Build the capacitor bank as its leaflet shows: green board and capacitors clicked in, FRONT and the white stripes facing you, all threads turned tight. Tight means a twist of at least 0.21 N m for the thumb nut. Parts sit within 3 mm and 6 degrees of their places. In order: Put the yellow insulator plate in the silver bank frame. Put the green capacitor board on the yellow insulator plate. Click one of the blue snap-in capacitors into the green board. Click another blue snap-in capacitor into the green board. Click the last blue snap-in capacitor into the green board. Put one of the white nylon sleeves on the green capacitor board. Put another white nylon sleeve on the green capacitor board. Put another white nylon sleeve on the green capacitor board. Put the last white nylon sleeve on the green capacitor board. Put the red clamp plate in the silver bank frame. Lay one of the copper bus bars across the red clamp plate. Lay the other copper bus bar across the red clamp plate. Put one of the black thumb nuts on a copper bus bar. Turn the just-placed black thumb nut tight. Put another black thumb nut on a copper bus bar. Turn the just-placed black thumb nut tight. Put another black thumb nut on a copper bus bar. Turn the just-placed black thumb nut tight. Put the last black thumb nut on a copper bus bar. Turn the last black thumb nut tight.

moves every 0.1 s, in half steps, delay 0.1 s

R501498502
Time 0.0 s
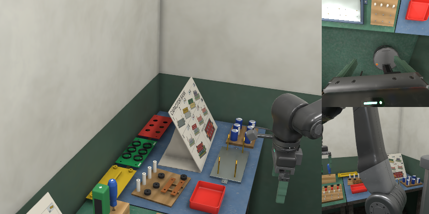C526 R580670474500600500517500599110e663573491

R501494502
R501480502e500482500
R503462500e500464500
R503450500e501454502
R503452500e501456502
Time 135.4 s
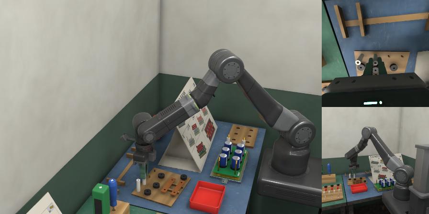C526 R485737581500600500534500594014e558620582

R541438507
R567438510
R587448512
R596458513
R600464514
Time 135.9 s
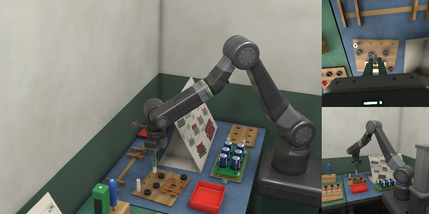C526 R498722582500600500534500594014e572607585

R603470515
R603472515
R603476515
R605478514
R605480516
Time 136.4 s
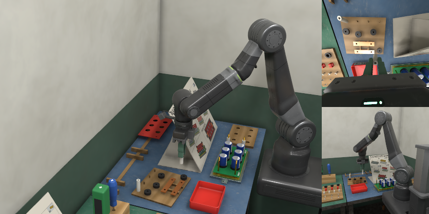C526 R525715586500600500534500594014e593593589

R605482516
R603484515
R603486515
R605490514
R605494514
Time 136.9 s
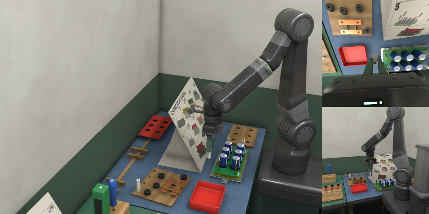C526 R552710589500600500534500594014e617586595

R601500515
R592506514
R565516509
R538522506
R515516501
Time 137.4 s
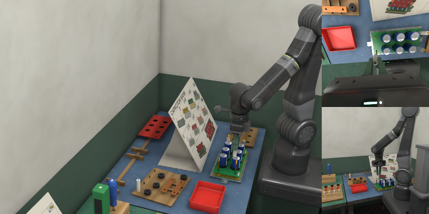C526 R577711592500600500534500594014e638584603

R504506501
hold
hold
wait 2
R497502499
hold
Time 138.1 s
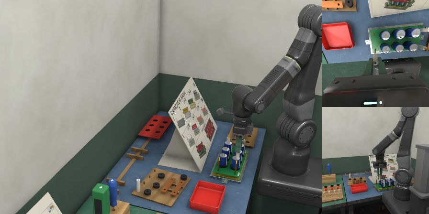C526 R579713593500600500534500594014e637584603

hold
hold
R499506503
R499512503
R501514502
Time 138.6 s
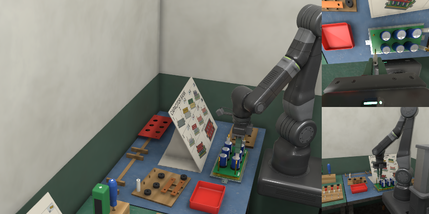C526 R578714593500600500534500594014e636584602

R500514500
R500516500
R500518500
R501518502
R500518500
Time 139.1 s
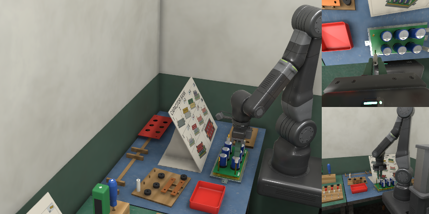C526 R578719593500600500534500594014e631584600

R500516500
R500514500
hold
hold
hold
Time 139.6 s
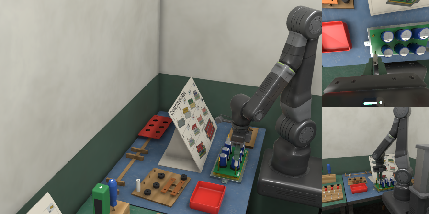C526 R578722593500600500534500594014e626585597

hold
R500518500
R500536500
R500546500
R500544500
R501532502
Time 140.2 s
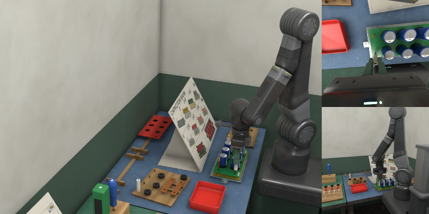C526 R578728593500600500534500594014e617586593

R501516502
R501506502
R500504500500500500510
R500502500500500500509
hold
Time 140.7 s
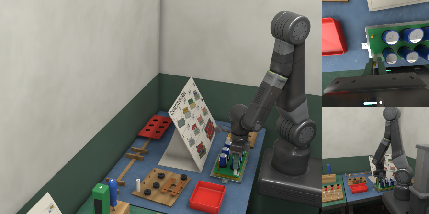C526 R578733593500600500534500594014e610588590

hold
hold
hold
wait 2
R501478502
R496454499500500500508
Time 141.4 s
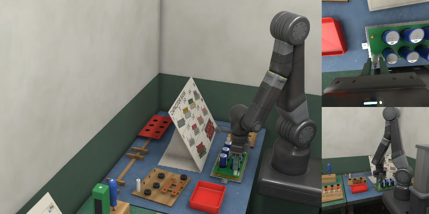C526 R578733593500600500534500594023e610588590

R477436495
R452434489
R424450482
R403472477
R394486476
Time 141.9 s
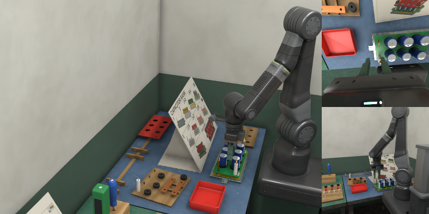C526 R569719590500600500534500594031e622585596

R394492476
R394496476
R393500474
R394504476
R396506475
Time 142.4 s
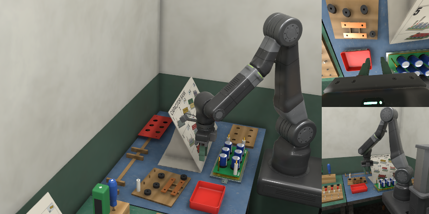C526 R540717584501600500534500594031e602590589

R396506475
R396508475
R397510477
R397512477
R398514476
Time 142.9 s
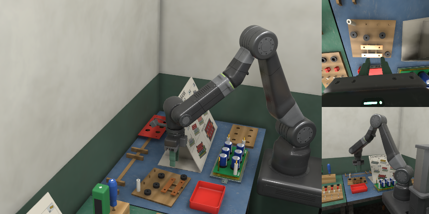C526 R512719577501600500534500594031e581600584

R398518476
R403522477
R412526478
R437530484
R463530492
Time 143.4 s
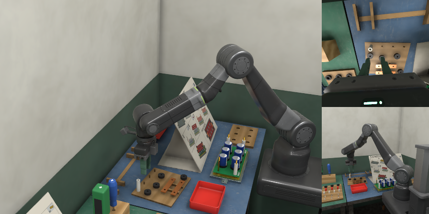C526 R485725571501600500534499594031e562616579

R487516498
R498504501
hold
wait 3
R504496501
hold
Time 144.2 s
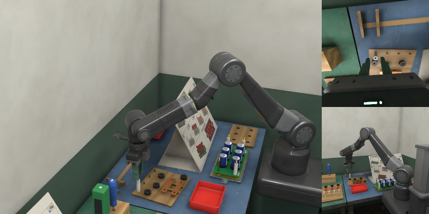C526 R480729570500600500534500594031e558621577

R504496501
hold
hold
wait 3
R503512501
R503528501
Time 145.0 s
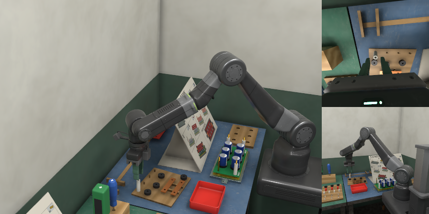C526 R480729570500600500534500594031e558621577

R503534501
R503530501
R503522501
R503512501
hold
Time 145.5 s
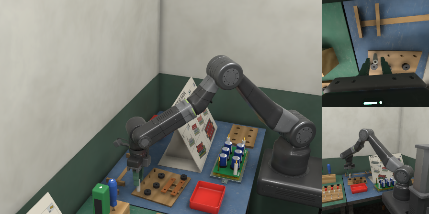C526 R480737570501600500534500594031e555624577

hold
R501498502501500502470
hold
hold
hold
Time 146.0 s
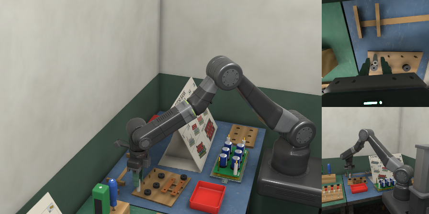C526 R480738570500600500534500594031e555624576

hold
hold
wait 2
R503482501
R507462502
R522442507
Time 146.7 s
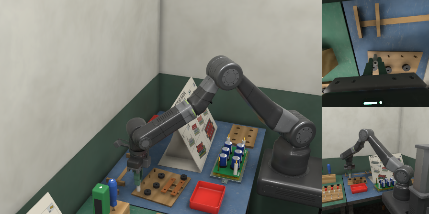C526 R480737570500600500534500594014e556624577

R543434514
R568436525
R585446531499500498500
R595458536
R599464535
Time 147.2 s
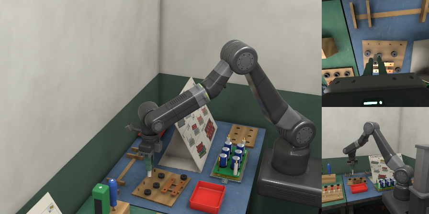C526 R493721574500600500534500594014e569609581

R602468536
R602470536
R602476538
R602478538
R602480538
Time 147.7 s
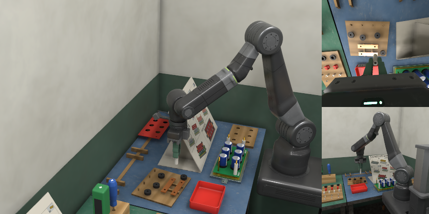C526 R520714584500600500534500594014e590595588

R602482538
R604488537
R604492536
R599496535
R592504533
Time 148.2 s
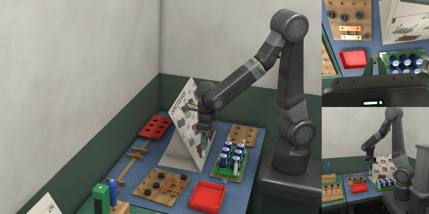C526 R547710593500600500534500594014e613587596

R568516525
R539522516
R515516507
R505506502
hold
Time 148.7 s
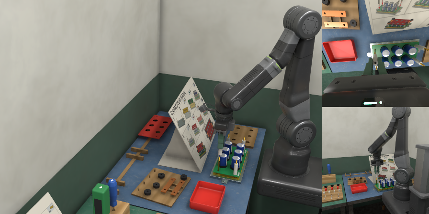C526 R562713599500600500534500594014e623585598

hold
hold
R500500500
R497502499
hold
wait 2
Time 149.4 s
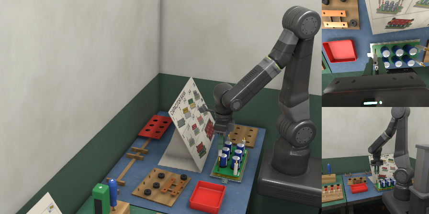C526 R562714599500600500534500594014e622585598

R501504502
R501510502
R500514500
R500514500
R501516502
R501518502
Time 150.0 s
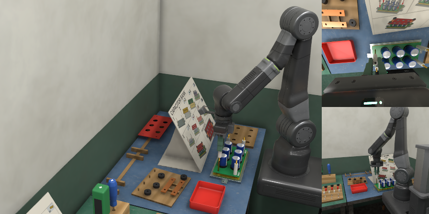C526 R562716599500600500534500594014e619585598

R500520500
R500518500
R500516500
R501512502
R503508501
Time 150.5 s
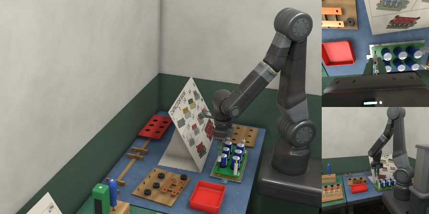C526 R562721599500600500534500594014e614586596

hold
hold
R500498500
R500502500
R500518500
R500534500
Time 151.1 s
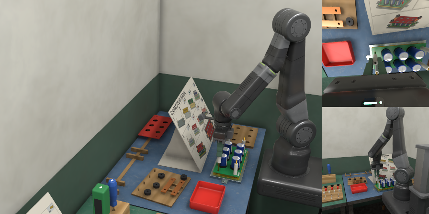C526 R562723599500600500534500594014e613587596

R501544502
R503544501
R500530500
R500516500
R503508501
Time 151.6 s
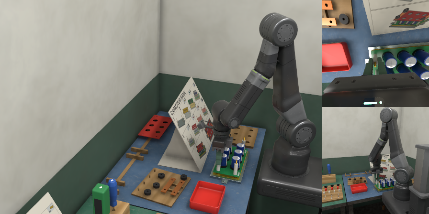C526 R562732599500600500534500594014e601590593

R503504501500500500510
R501502502500500500508
hold
hold
hold
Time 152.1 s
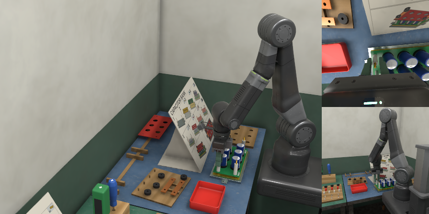C526 R562733599500600500534500594022e600591592

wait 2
R502474499
R501448502500500500522
R493422515
R482406527
R472402542
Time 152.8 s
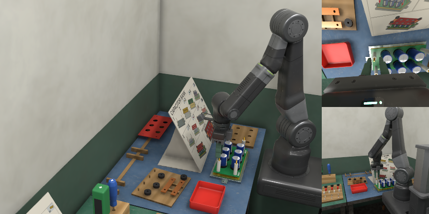C526 R560721601500600500534500594022e611587596

R465406552500498500500
R459414563500486500500
R454420569500470500500
R451426572500462500500
R448432575502460499500
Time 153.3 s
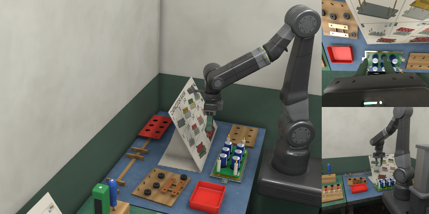C526 R550697616500600499520501598044e624585601

R445438579502458499500
R443442579501458502500
R441444580501458502500
R439446581502458499500
R437450579502458499500
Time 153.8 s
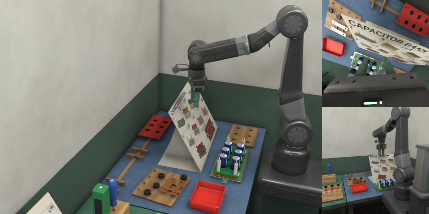C526 R535681637500600499482501598044e616586605

R436458582500458500500
R434472585501458502500
R434488589501458502500
R436510590503458501500
R442530588502460499500
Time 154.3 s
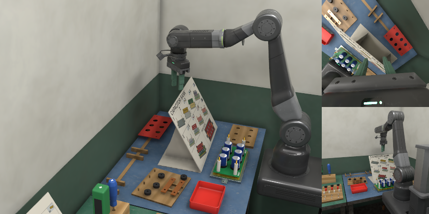C526 R518674660500600499446501584044e598592615

R449550584500460500500
R456564579501458502500
R465574570501458502500
R472576559501462502500
R481566543503470501500
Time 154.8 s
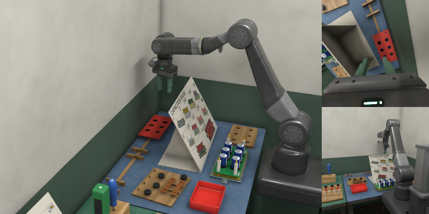C526 R505689681501600499419501558044e579604628

R488548527503478501500
R498522511
R501506502
hold
R501498497500500500500
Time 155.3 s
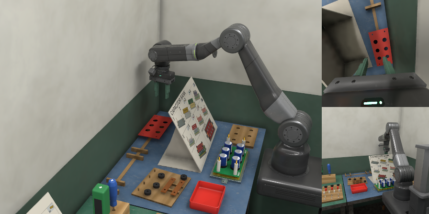C526 R503698687500600500412500547044e573610633

R500502500500498500500
R498516507500494500500
R496534514500486500500
R493558522500482500500
R490576525500480500500
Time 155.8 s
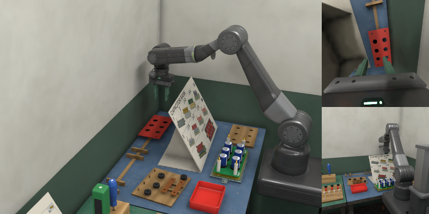C526 R502704689500600500409500540044e571612635

R492588526
R493592524501496502500
R496590518
R496582514
R498562507
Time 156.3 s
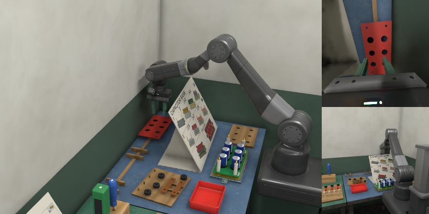C526 R500727695500600500406500534044e563623642

R501542502
R501520497
R501506497
hold
hold
hold
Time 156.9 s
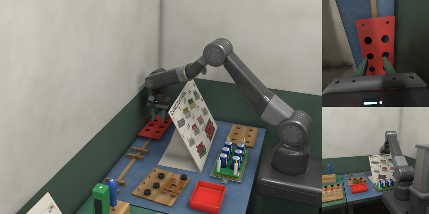C526 R500735696500600500406500534044e560628644

hold
R501496497
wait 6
R494512500
R488524502
R491532503
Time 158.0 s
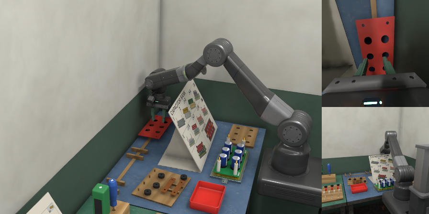C526 R499736696500600500406500534044e559628644

R496530501
R500524500
R502512499
R502502499
R501500497
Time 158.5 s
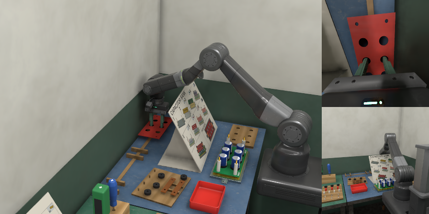C526 R497743696500600500406500534044e556633646

R501500497500500500460
R501500497500500500460
R502498499500500500460
R502498499500500500460
hold
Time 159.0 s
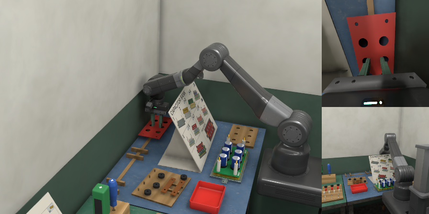C526 R498743696500600500406500534028e556633646

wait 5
R501480497
R501458497
R500430494
R500408489
R501394485
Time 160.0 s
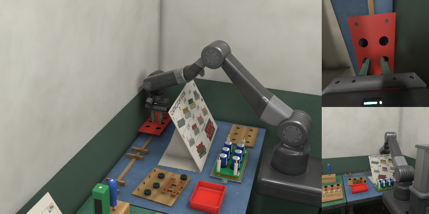C526 R497736696500600500406500534028e558629644

R504388482
R505386477
R507386476
R512390473
R515390469
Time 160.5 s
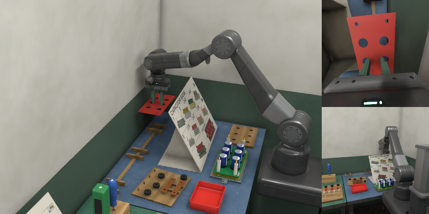C526 R498707691500600500406500534028e567616637

R521392463
R528396458
R542408451
R554420443
R569438436
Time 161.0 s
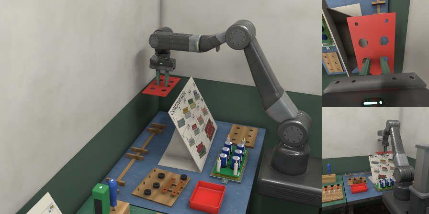C526 R504680681500600500406500534028e579604628

R577456430
R585476428
R587494429
R591510432
R589522435
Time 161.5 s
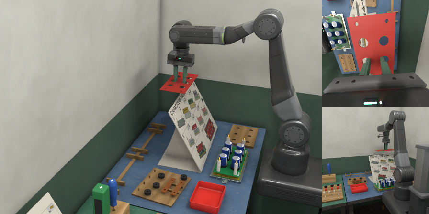C526 R525670663500600500406500534028e602590615

R587532435
R586540436
R582546437
R578552439
R576558439
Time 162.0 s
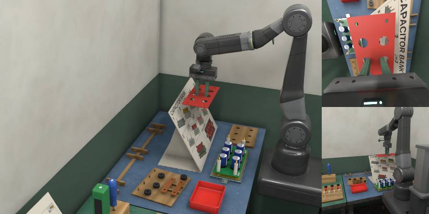C526 R547680646500600500406500534028e623585606

R572562439
R569566442
R567570443
R564576446
R559580450
